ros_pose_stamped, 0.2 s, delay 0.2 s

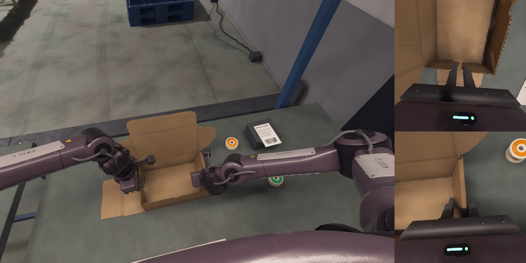R 438 -112 42, 51 2 -86, 0 -100 -2, 28. L 440 129 77, 6 -11 -99, -100 0 -6, 14. Base. Head -13 53. Camera 123 -17 765, 59 -13 -80, -22 -97 0
right_pose: {position: {x: 0.4383, y: -0.1120, z: 0.0419}, orientation: {x: -0.964, y: 0.003, z: -0.264, w: 0.009}}
right_gripper: {position: 0.0282}
left_pose: {position: {x: 0.4397, y: 0.1289, z: 0.0775}, orientation: {x: 0.705, y: -0.706, z: 0.058, w: 0.019}}
left_gripper: {position: 0.0142}
base: {forward: 0.0000, left: 0.0000, turn_left: 0.000}
head: {pan: -0.226, tilt: 0.926}

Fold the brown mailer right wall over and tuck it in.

right_pose: {position: {x: 0.4388, y: -0.1176, z: 0.0399}, orientation: {x: -0.964, y: 0.004, z: -0.267, w: 0.000}}
right_gripper: {position: 0.0001}
left_pose: {position: {x: 0.4420, y: 0.1306, z: 0.0690}, orientation: {x: 0.706, y: -0.706, z: 0.058, w: 0.016}}
left_gripper: {position: 0.0157}
